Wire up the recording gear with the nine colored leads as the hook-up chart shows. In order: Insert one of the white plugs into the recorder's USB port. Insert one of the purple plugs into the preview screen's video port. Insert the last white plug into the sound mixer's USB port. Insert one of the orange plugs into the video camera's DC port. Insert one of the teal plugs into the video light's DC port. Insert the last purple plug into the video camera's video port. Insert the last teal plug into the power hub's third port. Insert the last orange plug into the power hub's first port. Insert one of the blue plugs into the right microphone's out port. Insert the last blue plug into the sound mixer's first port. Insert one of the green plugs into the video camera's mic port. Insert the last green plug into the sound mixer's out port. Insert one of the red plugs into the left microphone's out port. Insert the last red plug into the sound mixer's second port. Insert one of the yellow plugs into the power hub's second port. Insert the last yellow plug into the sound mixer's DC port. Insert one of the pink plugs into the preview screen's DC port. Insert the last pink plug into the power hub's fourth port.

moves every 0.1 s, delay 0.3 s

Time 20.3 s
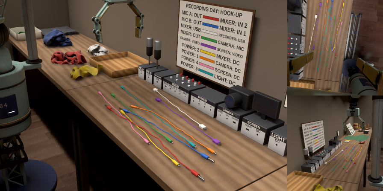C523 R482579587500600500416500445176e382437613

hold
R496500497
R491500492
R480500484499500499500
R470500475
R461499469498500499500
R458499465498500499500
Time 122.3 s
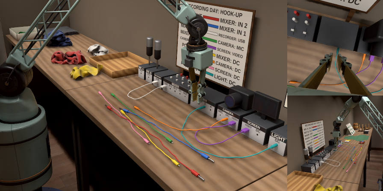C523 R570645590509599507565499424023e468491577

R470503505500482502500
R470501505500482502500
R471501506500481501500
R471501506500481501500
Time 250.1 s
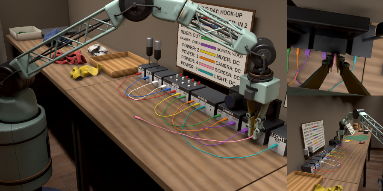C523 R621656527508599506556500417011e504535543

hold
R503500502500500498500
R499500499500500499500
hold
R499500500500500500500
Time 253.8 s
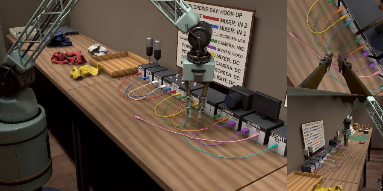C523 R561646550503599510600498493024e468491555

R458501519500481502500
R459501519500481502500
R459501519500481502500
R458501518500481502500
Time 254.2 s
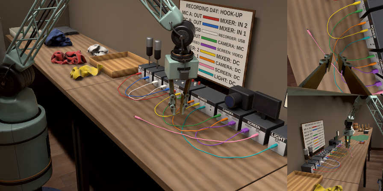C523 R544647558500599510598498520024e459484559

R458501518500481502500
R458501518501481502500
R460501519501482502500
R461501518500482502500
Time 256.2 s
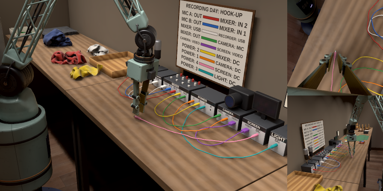C523 R503657576491599507564500577024e444475570

hold
hold
R499500500
hold
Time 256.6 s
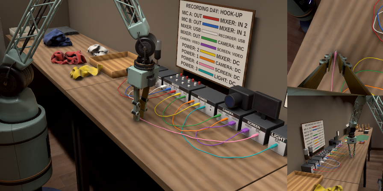C523 R504664575492599507563500577024e450478570

R500500500500500500485
R500500500
R500501500
hold
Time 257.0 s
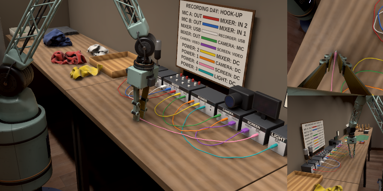C523 R504664575492599506563500577024e450478570

hold
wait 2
R500493500500503500494
R500484500500506500494
R502475500500511500494
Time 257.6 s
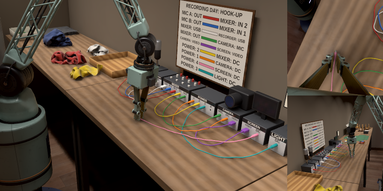C523 R504664575492599506563500577011e450478570

R506474500500516500500
R513476500500519501500
R521482500501520501500
R527489501501520501500
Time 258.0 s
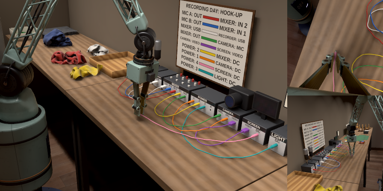C523 R504657575493600507572500569011e445475570

R530494500500519500500
R531497500500519499500
R531499500500520499500
R531500500500520498500
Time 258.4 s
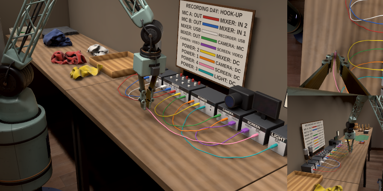C523 R513649575494599509589501546011e443474569

R530501500500520499500
R530501500500519499500
R531501500500519498500
R530501500500520498500
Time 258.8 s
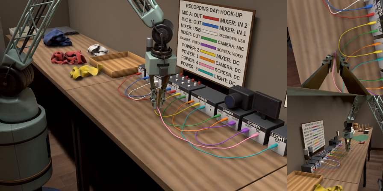C523 R526649575497599510598501519011e449477568

R530502500500520498500
R531501500500519499500
R531501500500519499500
R530502500499520499500
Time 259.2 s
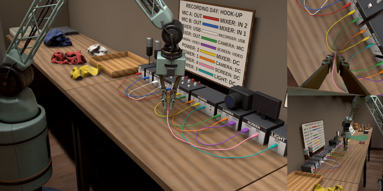C523 R538649575500599511600501491011e455481568

R530502501499520499500
R530502502500519498500
R530502501500519498500
R529503502500520498500
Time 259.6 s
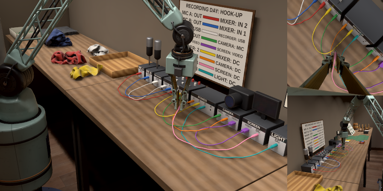C523 R551650575502599510593502463011e461486568

R530505503500520499500
R530505504500519499500
R529506505500519499500
R525508506500517498500
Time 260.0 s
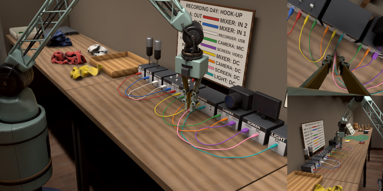C523 R563651576505599509579501438011e468490569

R521509507499513498500
R516508507500508498500
R511507506500504499500
R506504504
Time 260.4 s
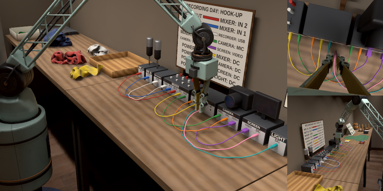C523 R575654578507600507560501420011e475497571

R503502503
R501499501
hold
hold
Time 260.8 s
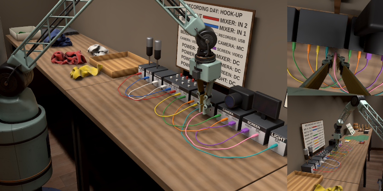C523 R579656580508600506556501417011e479500572

hold
R502500502
R503500503
R504500504
R505500503
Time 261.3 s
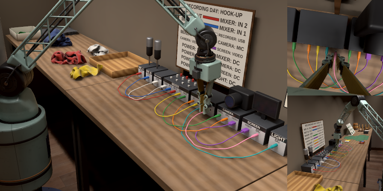C523 R579656580508599506556500417011e479500573

R505500503500500499500
R505500503
R505500503
R506500503
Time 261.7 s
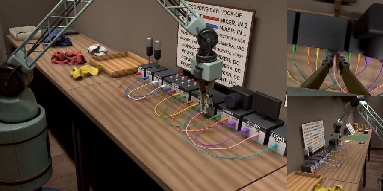C523 R581656582508599506556500417011e480501573

R506500504
R507500505501500498500
R508500505502500497500
R507500505
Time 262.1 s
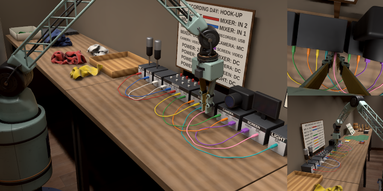C523 R582656582508600506556500417011e481502574

hold
hold
R503500501501500498500
R499500499500500499500
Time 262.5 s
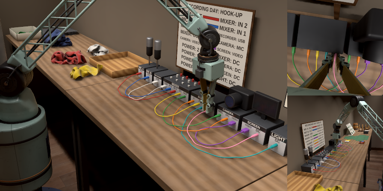C523 R583656583508599506556501417011e481502574

R499500499
hold
R499500500
hold
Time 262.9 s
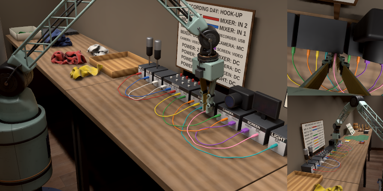C523 R583656583509599506556499417011e481502574

R499500500500500500512
hold
R500500500
hold
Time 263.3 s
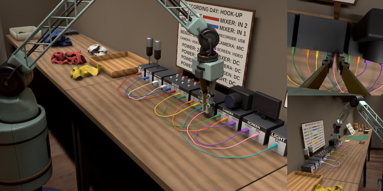C523 R583656583509599506556500417011e480502574

hold
hold
hold
hold
